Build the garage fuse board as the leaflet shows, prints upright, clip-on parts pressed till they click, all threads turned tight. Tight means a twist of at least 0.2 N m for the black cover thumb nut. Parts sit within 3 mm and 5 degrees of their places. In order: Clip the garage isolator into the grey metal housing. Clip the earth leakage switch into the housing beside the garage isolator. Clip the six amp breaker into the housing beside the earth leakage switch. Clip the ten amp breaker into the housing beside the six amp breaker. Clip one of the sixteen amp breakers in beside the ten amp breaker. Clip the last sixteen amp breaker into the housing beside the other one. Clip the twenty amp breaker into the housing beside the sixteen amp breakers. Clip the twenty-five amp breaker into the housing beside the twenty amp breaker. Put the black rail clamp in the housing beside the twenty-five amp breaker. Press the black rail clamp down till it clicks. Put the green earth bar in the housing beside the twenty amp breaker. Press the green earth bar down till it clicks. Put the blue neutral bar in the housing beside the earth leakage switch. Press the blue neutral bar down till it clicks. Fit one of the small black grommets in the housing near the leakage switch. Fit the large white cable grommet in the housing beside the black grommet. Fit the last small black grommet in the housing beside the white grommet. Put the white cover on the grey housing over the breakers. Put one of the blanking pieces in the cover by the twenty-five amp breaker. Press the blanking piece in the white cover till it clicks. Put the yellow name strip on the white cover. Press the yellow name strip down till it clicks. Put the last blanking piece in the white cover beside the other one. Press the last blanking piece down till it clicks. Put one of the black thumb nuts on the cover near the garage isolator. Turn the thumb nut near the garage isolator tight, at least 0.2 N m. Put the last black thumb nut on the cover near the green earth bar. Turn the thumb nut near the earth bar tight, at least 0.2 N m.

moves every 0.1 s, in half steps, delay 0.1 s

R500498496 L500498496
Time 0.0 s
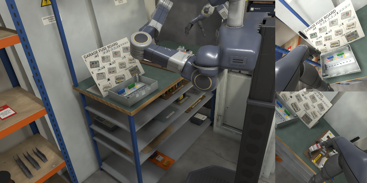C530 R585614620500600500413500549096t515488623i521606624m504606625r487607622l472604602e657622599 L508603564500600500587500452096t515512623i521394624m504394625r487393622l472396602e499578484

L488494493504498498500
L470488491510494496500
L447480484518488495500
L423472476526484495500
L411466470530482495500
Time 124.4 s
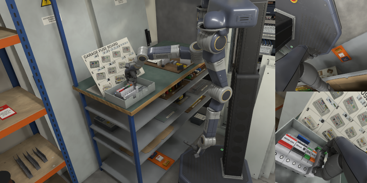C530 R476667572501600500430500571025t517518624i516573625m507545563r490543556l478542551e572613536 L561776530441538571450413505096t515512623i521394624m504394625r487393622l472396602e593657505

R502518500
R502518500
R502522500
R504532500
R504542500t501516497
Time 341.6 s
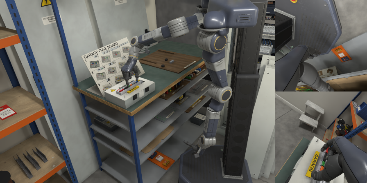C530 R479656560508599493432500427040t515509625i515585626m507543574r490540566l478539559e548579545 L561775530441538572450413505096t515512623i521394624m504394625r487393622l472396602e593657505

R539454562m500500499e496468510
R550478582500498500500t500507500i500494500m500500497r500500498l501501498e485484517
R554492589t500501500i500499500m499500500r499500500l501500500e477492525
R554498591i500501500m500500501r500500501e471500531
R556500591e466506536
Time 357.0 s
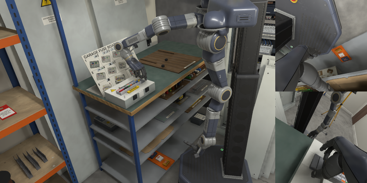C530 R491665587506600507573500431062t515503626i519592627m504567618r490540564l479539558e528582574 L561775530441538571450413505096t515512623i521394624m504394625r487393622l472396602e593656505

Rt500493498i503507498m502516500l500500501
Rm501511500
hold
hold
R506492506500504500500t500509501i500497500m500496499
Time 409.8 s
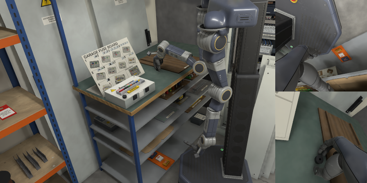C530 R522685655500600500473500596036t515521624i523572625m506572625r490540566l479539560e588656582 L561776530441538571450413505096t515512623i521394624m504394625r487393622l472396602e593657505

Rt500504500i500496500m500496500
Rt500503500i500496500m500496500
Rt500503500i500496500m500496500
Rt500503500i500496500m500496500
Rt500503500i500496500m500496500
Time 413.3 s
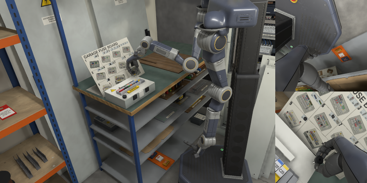C530 R479663605500600500412500547019t515529624i524563626m506563625r490543558l479542552e568644568 L561775530441538571451413505096t515512623i521394624m504394625r487393622l472396602e593657505

hold
hold
R502500502t502507498i499495498r499500499
hold
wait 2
R504510500
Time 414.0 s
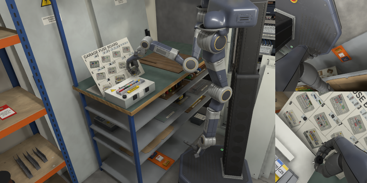C530 R478663605500600500412500547019t516529624i524563625m506562625r490542557l479542552e568644568 L561776530441538571450413505096t515512623i521394624m504394625r487393622l472396602e593657505

R504522500
R502526500
R502520500498504500500
R502512500500528500500
R502504500500556500500e489480469
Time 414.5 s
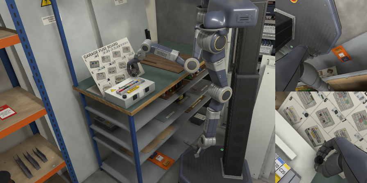C530 R479668605500600500414500551019t516528624i524562625m506562625r490542557l479542552e570646570 L561775530441538571450413505096t515512623i521394624m504394625r487393622l472396602e593657505

R502502500500568500500
R502502500500568498500
R502502500500568498500
R502502500500570500500
R502500500500570500500
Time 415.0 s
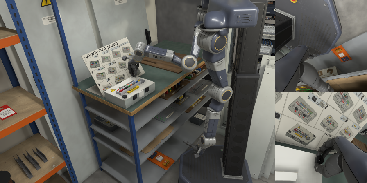C530 R479669605500600500466500594019t515528624i524562625m506562625r490542557l479542552e562637562 L561776530441538571451413505096t515512623i521394624m504394625r487393622l472396602e593657505

R502500500500564500500
R502500500502540500500
hold
hold
hold
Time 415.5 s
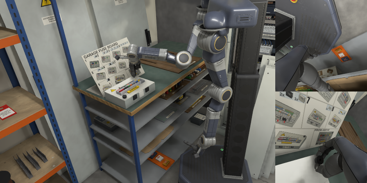C530 R479668605500600501496499600019t515528624i524562625m506563625r490542557l479542552e556632561 L561776530441538571451413505096t515512623i521394624m504394625r487393622l472396602e593657505

Rt501504500i499498500m500499500
Rt499500500i500499500m500499500
Rt500499500i500501500m500501500
Rt500497500i500503500m500503500
Rt501496500i500504500m500504500
Rt501495500i500507500m500507500r500500502l500499502
Rt500497500m500506500r500500503l500498504
Ri500504500r500498506l500499503
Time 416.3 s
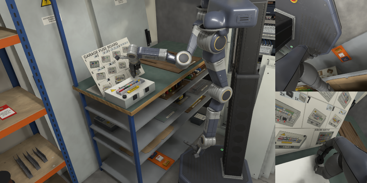C530 R479669605500600500496500600032t515522624i524570625m506570625r490542559l478540554e556632561 L561776530441538571450413505096t515512623i521394624m504394625r487393622l472396602e593657505

Rl500500503
Rr500500502l500500503
R512498505r500500502l500500502
R530498509r500500502
R523496513l501500501
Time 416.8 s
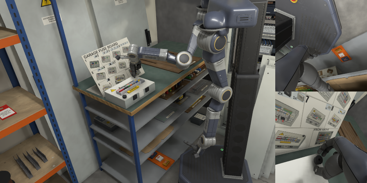C530 R480669606500600501496499600034t515522624i524571625m506572625r490541564l478540558e557633561 L561776530441538571450413505096t515512623i521394624m504394625r487393622l472396602e593657505

R495496518
R471498517498502500500e468476507
R459500510l500499501
R460500492t505504500r500499501
R474500467t507508500
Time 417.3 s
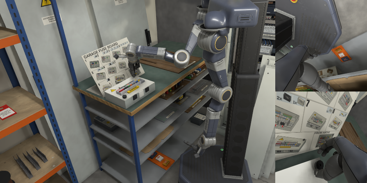C530 R476668608500600500497500600040t511516625i524571625m506572625r490541566l478539559e553631563 L561775530441537571451413505096t515512623i521394624m504394625r487393622l472396602e593657505

R500498454t503504500
R534496466t500501500l501500500
R555498483t499499500
R560500491
R546502506m500492499
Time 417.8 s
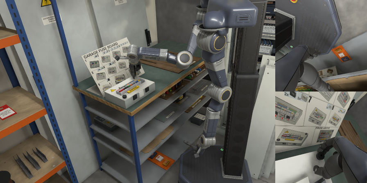C530 R482668601499600500497500600040t515522625i526580626m506573625r490540566l479539560e560633559 L561775531441538571450413505096t515512623i521394624m504394625r487393622l472396602e593657505

R517502531500500498500i497490499m500497500e502506504
R490500542i498492499m501500500
R472500535i500499500m500501500
R463500520
R461498510
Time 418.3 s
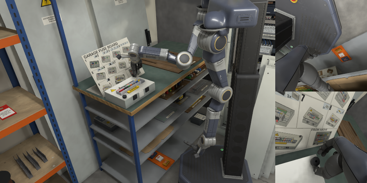C530 R480669608501600500497500600036t512519625i523570625m507572625r490540566l479539560e557633561 L561776530441538571450413505096t515512623i521394624m504394625r487393622l472396602e593657505

R466498494t504505500i500501500
R476500467t505508499
R500500454
R532498465t500501500
R553498482t499499500
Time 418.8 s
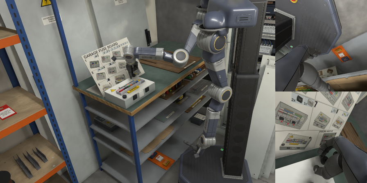C530 R476668602500600501497499600036t516523624i524572625m507577626r490540566l479539560e554630561 L561776530441538571450413505096t515512623i521394624m504394625r487393622l472396602e593657505

R562500491e549524482
R548500506m499492498
R519500529i498490499
R490502542i499493499m500499500
R472502535i500499500m500501500
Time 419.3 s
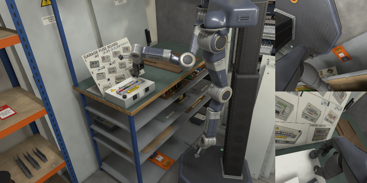C530 R483668606500600500497500600033t515522624i524570625m506571625r490540566l479539560e559634561 L561775530441537571451413505096t515512623i521394624m504394625r487393622l472396602e593656505

R463500522
R461498512m500501500
R464498492t505504500i500501500
R474498465t506508500
R500498456
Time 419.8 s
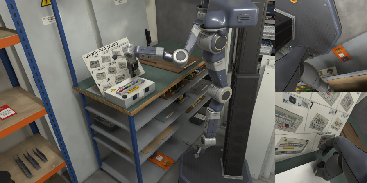C530 R474669607501600500497500600036t514520624i524571625m506572625r490540566l479539560e552630563 L561776530441538571450413505096t515512623i521394624m504394625r487393622l472396602e593656505

R534498468t500501500
R555498483e545524478
R563500489m499494499e547526480
R548502504m500492499
R517502531i498490499m500498500
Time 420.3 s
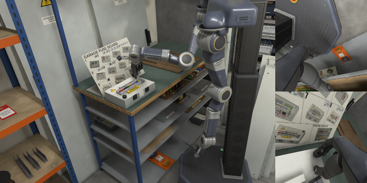C530 R484669602500600500497500600037t515522624i524576626m506571625r490540566l479539560e561634559 L561775531441538571451413505096t515512623i521394624m504394625r487393622l472396602e593657505

R488500543i499493499
R472500535i500499500m500501500
R463500520
R461498512
R466498492
